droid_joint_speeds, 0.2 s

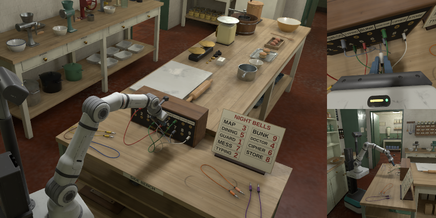R joints -11 27 85 1 38 -1, 730 133 177, 48 10 -87, 20 -98 -1, 13. Torso joints 390. Base. Camera -282 -1109 1297, 53 65 -54, 80 -60 6

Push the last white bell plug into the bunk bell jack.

[-0.06, 0.21, -0.29, 0.28, 0.12, -0.61, 1.00, 0.000, 0.000, 0.000, 0.00]
